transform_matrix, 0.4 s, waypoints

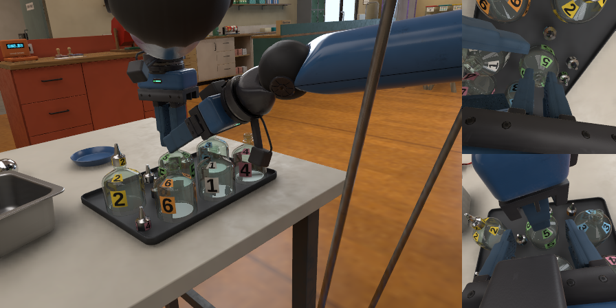R 467 147 107, 71 47 -52, 56 -83 0, 72. L 502 170 96, 0 0 -100, 72 69 0, 18. Base. Camera -109 255 282, 90 -28 -34, -32 -95 -5
right matrix: 0.438 0.556 0.707 0.467 0.289 -0.831 0.475 0.147 0.851 -0.004 -0.525 0.107; gripper: 0.072
left matrix: -0.690 0.723 -0.001 0.502 0.723 0.690 0.003 0.170 0.003 0.001 -1.000 0.096; gripper: 0.018
base: 0.000 0.000 0.000

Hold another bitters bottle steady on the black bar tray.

right matrix: 0.438 0.556 0.707 0.471 0.289 -0.831 0.475 0.149 0.851 -0.004 -0.525 0.104
left matrix: -0.690 0.724 -0.001 0.503 0.724 0.690 0.003 0.170 0.003 0.001 -1.000 0.100; gripper: 0.000
